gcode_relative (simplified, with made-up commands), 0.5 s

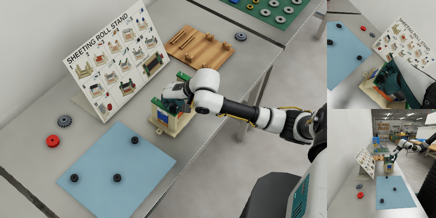R 453 -376 148, 1 1 -100, 99 -17 1, 10, tips 8 29 123, 15 63 125, 7 45 63, -10 41 57, -22 42 51. Base. Camera 246 351 1233, 18 -54 -82, -95 -31 0

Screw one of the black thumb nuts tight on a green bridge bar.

G91 G1 X0.6 Y0.6 Z0.2 A0.2 B-0.2 C0.2 S0.0
M100 (thumb) 2.4 0.5 -1.0
